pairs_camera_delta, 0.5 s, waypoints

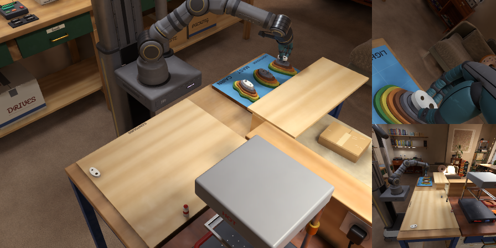R 407 -283 1486, 2 73 68, 65 -53 55, 17, tips 12 25 104, 17 55 105, 3 54 105. Base. Camera 916, -2 -73 -69

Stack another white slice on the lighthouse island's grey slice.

position x=+0 y=+9 z=+8 rotation rx=+0.0 ry=+0.0 rz=+0.0 grip=-14 thumb thumb_x=+2 thumb_y=+18 thumb_z=-6 index index_x=+0 index_y=-12 index_z=-4 middle middle_x=+1 middle_y=-5 middle_z=-2 | base forward=+0 left=+0 turn_left=+0.0
